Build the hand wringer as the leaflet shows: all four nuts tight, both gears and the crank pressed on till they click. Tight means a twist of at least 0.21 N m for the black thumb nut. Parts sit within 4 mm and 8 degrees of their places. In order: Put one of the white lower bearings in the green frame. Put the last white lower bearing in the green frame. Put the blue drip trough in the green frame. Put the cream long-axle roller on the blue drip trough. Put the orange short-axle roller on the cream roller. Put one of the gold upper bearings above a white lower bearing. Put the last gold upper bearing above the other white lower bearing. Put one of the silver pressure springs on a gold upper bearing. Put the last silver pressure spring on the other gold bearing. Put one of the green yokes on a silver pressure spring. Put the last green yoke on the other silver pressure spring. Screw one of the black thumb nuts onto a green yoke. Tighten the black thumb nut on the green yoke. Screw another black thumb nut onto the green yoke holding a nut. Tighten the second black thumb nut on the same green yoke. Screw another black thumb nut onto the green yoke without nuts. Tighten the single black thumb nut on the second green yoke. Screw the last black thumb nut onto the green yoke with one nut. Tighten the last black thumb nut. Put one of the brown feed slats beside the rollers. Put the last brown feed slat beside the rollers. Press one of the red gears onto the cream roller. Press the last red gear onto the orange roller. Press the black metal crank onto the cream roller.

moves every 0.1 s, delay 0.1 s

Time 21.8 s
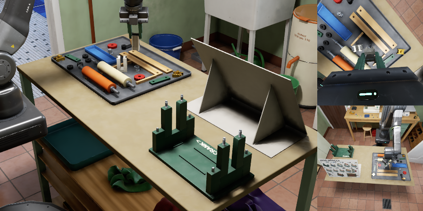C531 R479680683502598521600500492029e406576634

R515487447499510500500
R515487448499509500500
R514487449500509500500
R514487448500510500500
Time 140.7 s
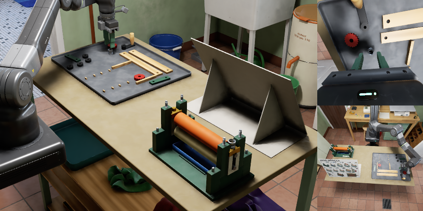C531 R445711736500600500557500418041e409624655

hold
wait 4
R500507499
R501516499
R501517499
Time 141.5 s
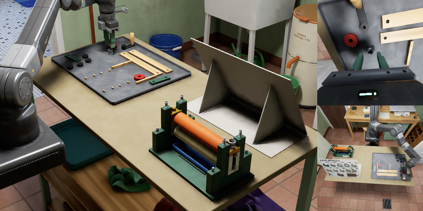C531 R446713736500600500557500418041e409626656

R500512498
R499507498
R500504499
R500501499
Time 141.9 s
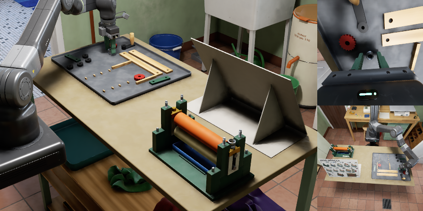C531 R446718736500600500557500418041e409628657

hold
R500498498500500500460
hold
R500499499
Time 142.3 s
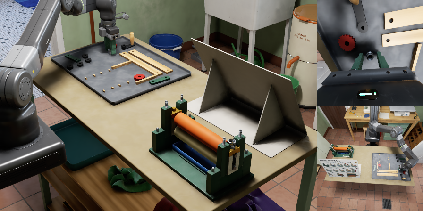C531 R446719736500600500557500418032e409628657

hold
hold
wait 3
R502487492
R506475482
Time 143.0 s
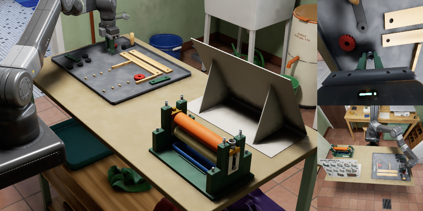C531 R446719736500600500557500418021e409626656

R513473467
R517479455
R519483450
R520485449
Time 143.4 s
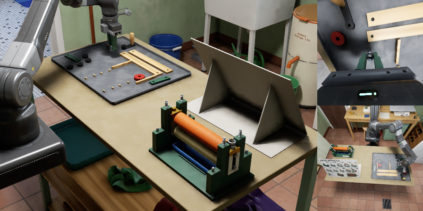C531 R452709721500600501557500418021e412608645

R520487448499499500500
R520487448
R520487448
R520488448
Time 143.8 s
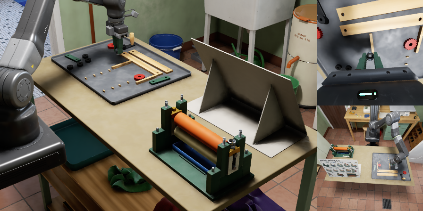C531 R460703698500600500557500418021e416594632

R520489448
R520489448500499500500
R520488448
R520488448
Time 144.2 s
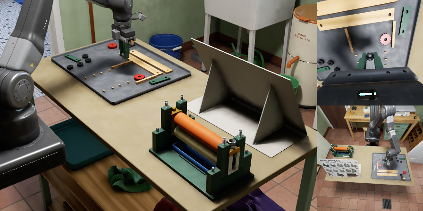C531 R468699676500600501558500419021e419584618

R520489449
R520489448
R520489448
R520489448
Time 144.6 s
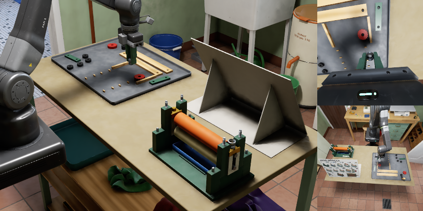C531 R477694653500600501558501419021e422577605

R520489449499499500500
R520489449
R520489448
R520489448
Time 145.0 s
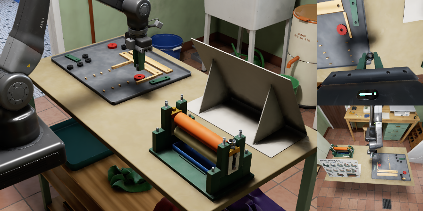C531 R485690631500600500559500419021e423572593

R519489449
R519488449500499499500
R519489449
R520489448
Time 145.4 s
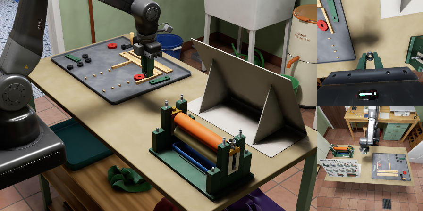C531 R493685608500600501560500420021e424569582

R520489449499500500500
R520489449
R519490449
R520490449
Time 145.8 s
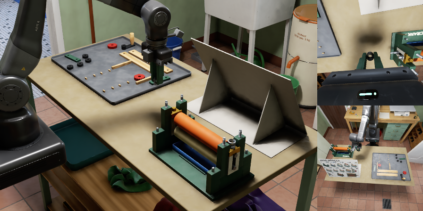C531 R503680583500600501560500420021e427569573

R520491449499499500500
R519493450
R517497455
R514500463
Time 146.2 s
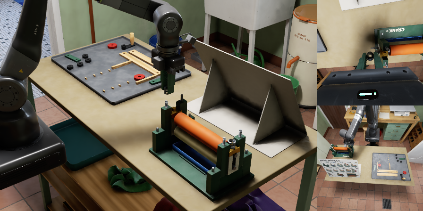C531 R510677563500600500560500420021e432570566

R508504478
R502508492
R499506499
hold
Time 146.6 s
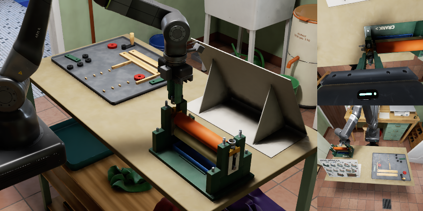C531 R513680555500600500561500420021e436572564

hold
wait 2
R498499501
hold
R498500501
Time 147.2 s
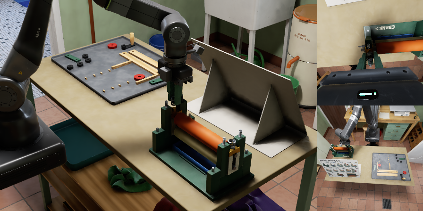C531 R513680555500600500560500420021e435572564

R498500501
hold
hold
hold
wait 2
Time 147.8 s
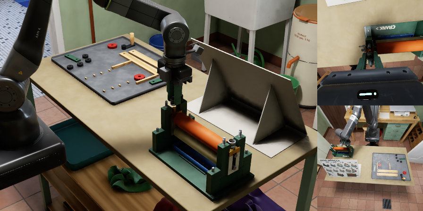C531 R513680556500600500560500420021e435572564

R499502500
R499505500
R498507500
R498507501
R499507501
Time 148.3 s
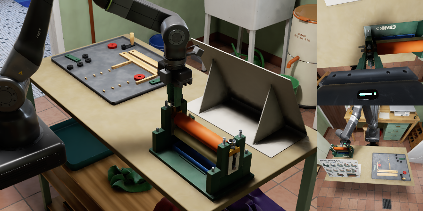C531 R513683556500600500560500420021e437572564

R499507500
R499505500
R499503500
hold
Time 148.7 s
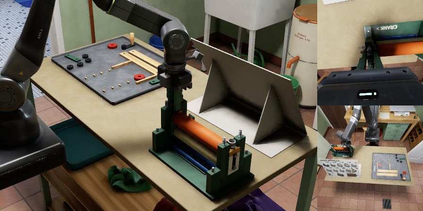C531 R513686556500600500560500420021e438573564

hold
R498499500500500500510
R498499500500500500508
hold
hold
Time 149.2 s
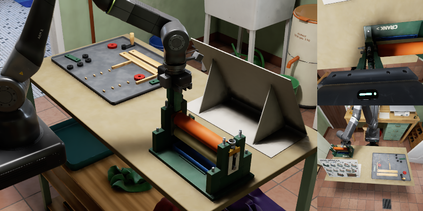C531 R513686556500600500560500420030e438573564

hold
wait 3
R499485501
R499470504
R496466516
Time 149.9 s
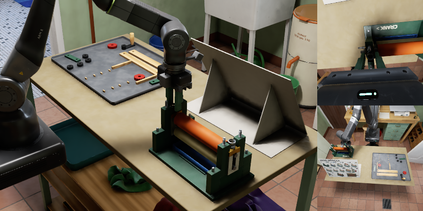C531 R513682556500600500560500420029e435572564

R494472531
R494485544500501500500
R493499550500501500503
R492509551
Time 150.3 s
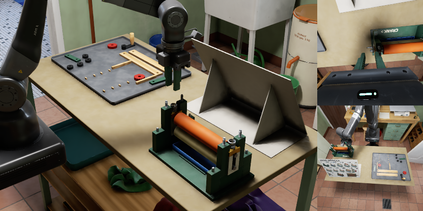C531 R512673571500600500560500420029e430570570

R492513550501501500500
R493515549
R493517549
R493518548500501500500
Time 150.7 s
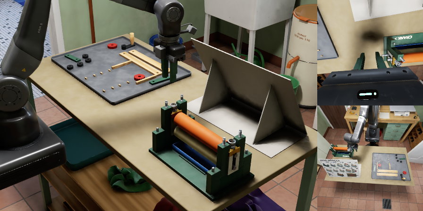C531 R509679592500600500559500419032e432572579

R493518548
R493519548
R493519548501501500503
R493518547
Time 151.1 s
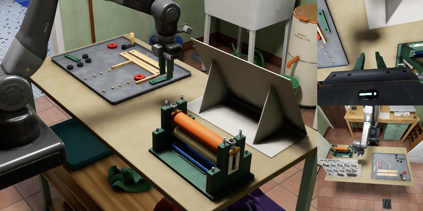C531 R507687614500600499558500419032e435577591

R493518547
R493519548
R493520548500501500500
R493520547
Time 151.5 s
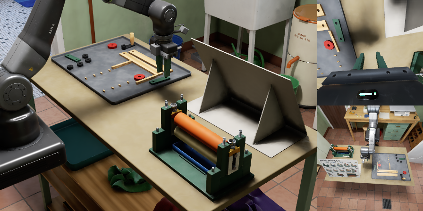C531 R505696635500600499557500418035e438584603

R494520546501501500500
R494520546
R494521545501501499500
R494521538
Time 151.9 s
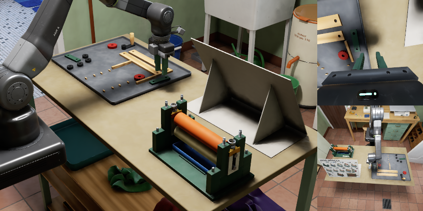C531 R503705656500600500556500417035e440594616

R495520528
R498516515
R499511505
hold
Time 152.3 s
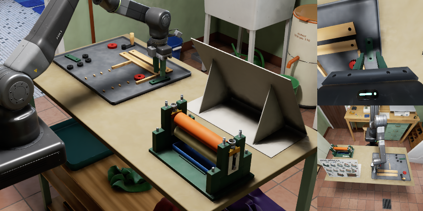C531 R502713666500600500555500417035e441600622

R499501498
hold
hold
hold
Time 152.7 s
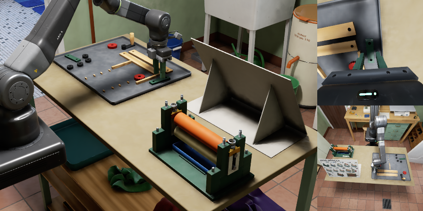C531 R502714666500600500556500417035e441600622

hold
R500499499
R501499498
hold
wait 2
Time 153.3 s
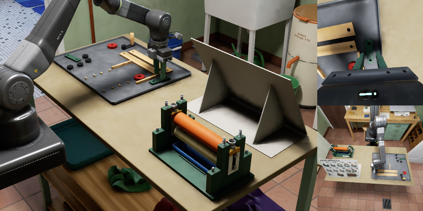C531 R502714666500600500556500417035e442600622

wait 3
R499509500
R500517500
R500516500
R500508499
R499503499
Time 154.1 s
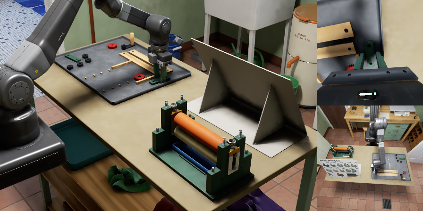C531 R503720666500600500556500417035e443604624

hold
hold
R500499499500500500465
hold
hold
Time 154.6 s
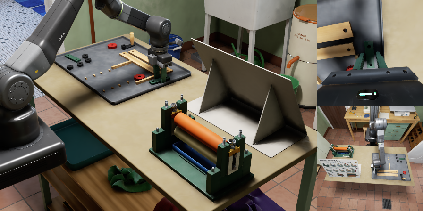C531 R503721666500600500556500417029e443604624

hold
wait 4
R499484499
R499467497
R500455490
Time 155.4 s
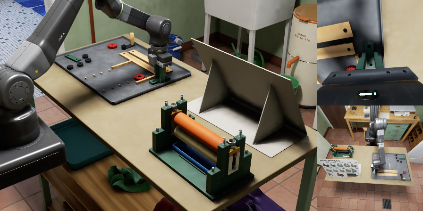C531 R503716666500600500556500417023e441600622

R502452481
R504455470500499501500
R505461461
R506468455
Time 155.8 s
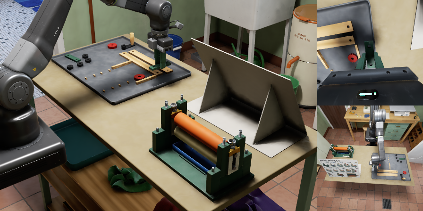C531 R503697656500600500556500417023e437588611

R507474452
R507479449
R507482448499499500500
R506484448
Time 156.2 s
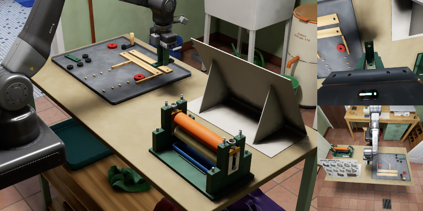C531 R506687635500600500556501417023e435580597

R506486447
R507487446
R507488447500499499500
R507488448
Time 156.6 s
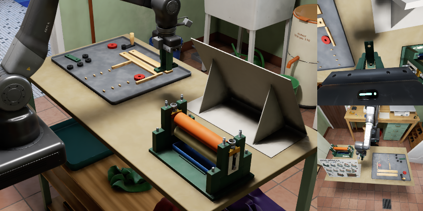C531 R509681612500600500557500418023e433574585

R508488447
R512488448
R514488449
R516488449
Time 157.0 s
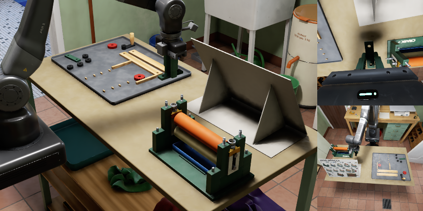C531 R513676589500600500558500418023e433572575

R518487450499499500500
R519488451
R520488451
R521488451500500500500
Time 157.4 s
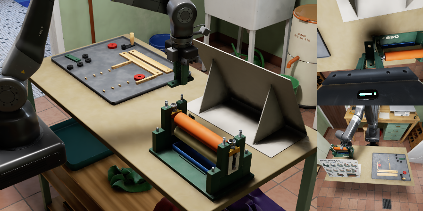C531 R521671567500600500559500419023e438573567

R523487452500499500500
R523488453
R523488453
R523489453
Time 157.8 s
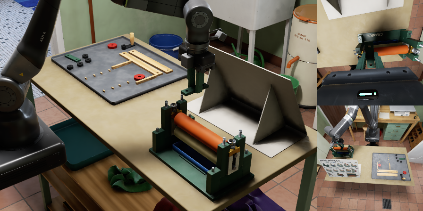C531 R531666546499600500559501420023e446578559

R524490453
R524492453500499499500
R524495453
R524501453
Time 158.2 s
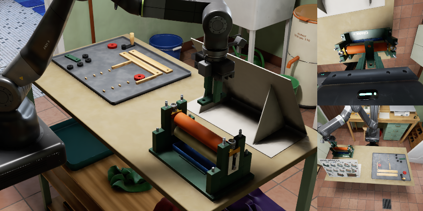C531 R542663525500600501560501420023e456586550

R523508455
R517518465
R510524478
R504520490499499499500
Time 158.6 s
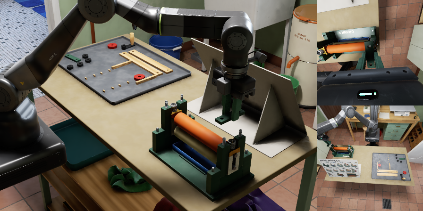C531 R550669507500600501560501420023e466597541

R500513497
R498506500
hold
hold
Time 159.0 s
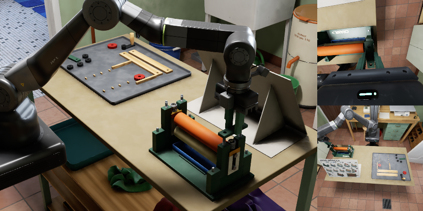C531 R551674506500600500561500421023e466598541

hold
hold
R498498501
hold
R498498501
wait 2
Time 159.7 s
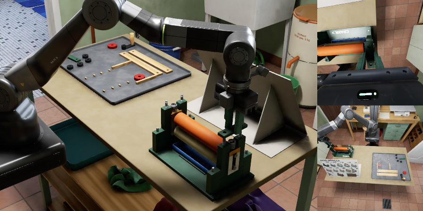C531 R551674506500600500561500421023e466598541

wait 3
R498502500
R498505500
R499506500
R499507501
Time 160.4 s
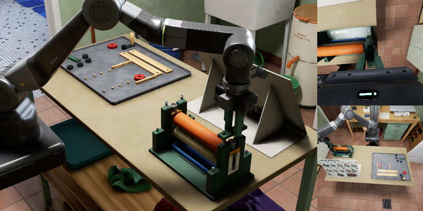C531 R551676506500600500561500421023e467599541

R498510501
R498512500
R498509500
R499506500
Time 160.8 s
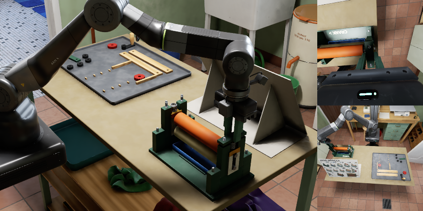C531 R551681506500600500561500421023e468600541

hold
hold
R498499500500500500510
R498499500500500500508
hold
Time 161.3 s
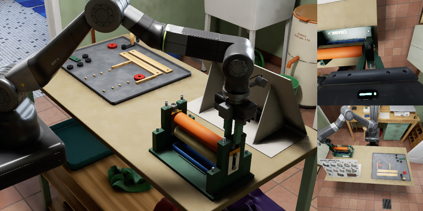C531 R551682506500600500561500421032e468600541

hold
hold
hold
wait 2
R498483502500501500500
